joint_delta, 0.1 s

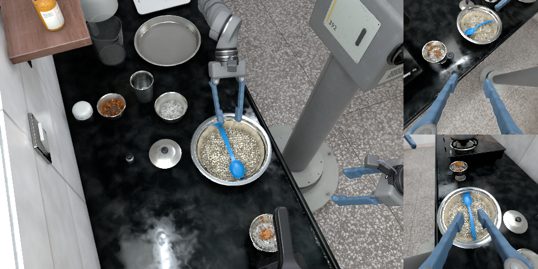R joints 60 29 -57 116 -135 82 -28, 503 59 1028, 24 68 -69, 97 -22 12, 36. L joints 50 112 -45 131 -79 74 -56, 346 384 1075, 27 -39 -88, -82 -57 0, 66. Camera 814 514 1941, -21 -42 -88, -91 42 1

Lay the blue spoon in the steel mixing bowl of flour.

R516520516519525518497500 L500500500500500500500500
